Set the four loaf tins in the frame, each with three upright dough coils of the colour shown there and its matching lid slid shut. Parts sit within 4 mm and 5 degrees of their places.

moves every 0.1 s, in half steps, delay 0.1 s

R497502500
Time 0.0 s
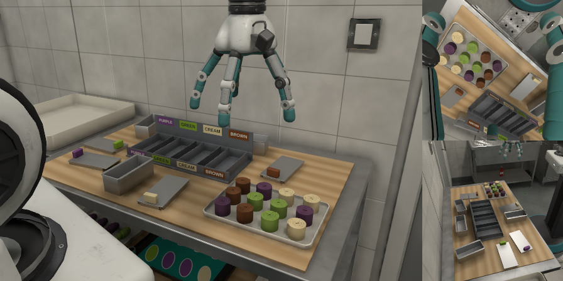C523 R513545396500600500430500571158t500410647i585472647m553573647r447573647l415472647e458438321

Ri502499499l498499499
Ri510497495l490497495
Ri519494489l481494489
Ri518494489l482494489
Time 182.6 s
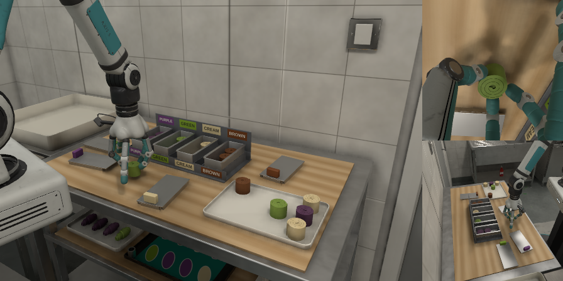C523 R442608472500600500596500529032t500477647i599468640m515520647r486520646l399467638e417465415

R511426511503486497500
R527436535508474494500r502497498l501500501
R544456560511464491500t500505498i498500501m497496498l501501501
R557476579511458489500i497501502r502496498l503501502
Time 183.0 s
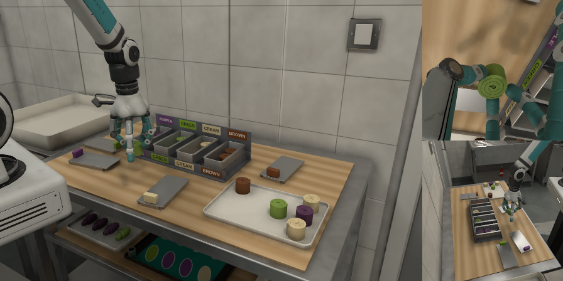C523 R447594479504600506589494546032t500477647i599468640m515520646r486520646l401468640e414462409

R563490584513456487500i496501502l504501502
R565498586511454486500i496501502r502497499l504501502
R562506583510456484500m497496498l503501502
R559516580511458483500
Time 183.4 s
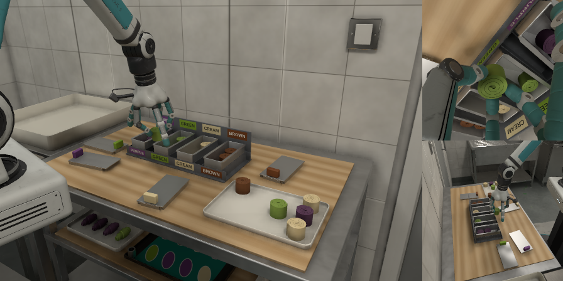C523 R460593498510598516568482571031t500477647i595469642m514520646r486519646l405469642e419466418

R549532565508466486500
R532550539506480491500
R514560520504490496500
R509552508
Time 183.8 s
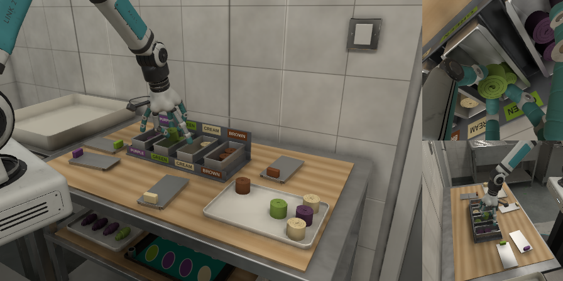C523 R467602508514597522553474581031t500477647i594469642m514520646r486519646l406469643e425473427

R506534506t500504498
R504516501m498497499r502498499l499500499
Rt500503498i502500499l497499498
Ri503499498l496499498
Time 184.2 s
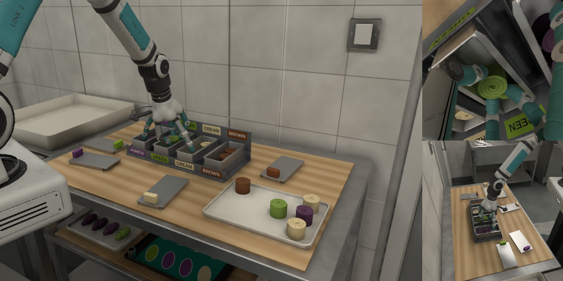C523 R467607508514596522552473581031t500477646i595469642m514520647r486520646l405469642e426475429

Rt500503499i504499498
R503506500
R504512501l499499499
R506514500
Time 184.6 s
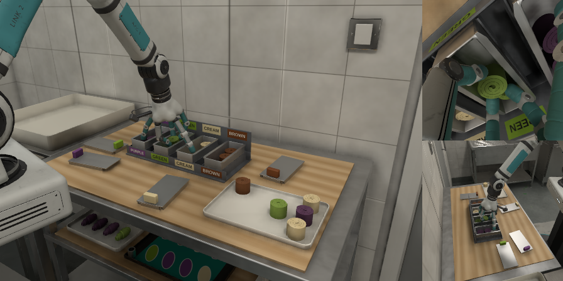C523 R467608508514596522552473581032t500477647i599468640m514520647r486519646l402468641e426476430

R504510499
R503506500t500502499m499498499r501499500
Rt500501500m500499500r500499500l500501500
R503502500t500499500m500501500r499500500
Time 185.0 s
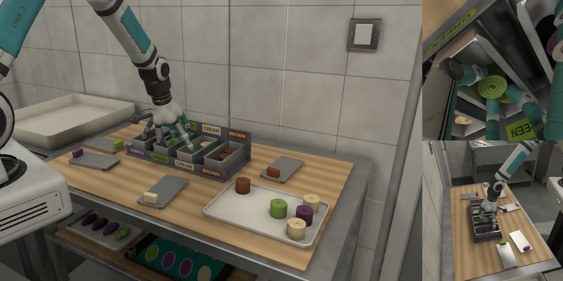C523 R467609509514596522552473581032t500476647i599468640m515520647r486520646l401468640e427476430

Rr499501500
Rt500499500m501501500
Rt500499500m501501500r499502500
Rt500497500m503503500r498503500
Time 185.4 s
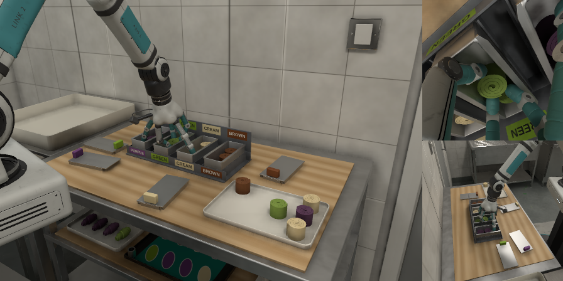C523 R467609508514596523552473581035t500474647i599468640m515521647r486521646l402468640e427476430

Rr497503500
Rm503503500
Rt500500499r497502500
R504502501
R506500503m503502501r497502501
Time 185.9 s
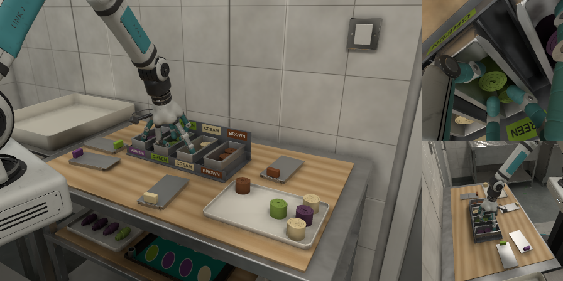C523 R467609509514596523552473581039t500473646i599468640m516523646r485523645l402468640e427476430

R506498503r497502501
R506492503m503502501r497502501
R504484501t500499501m503502501r496502501
R501478499i501500499m501500500r499501500l499499500
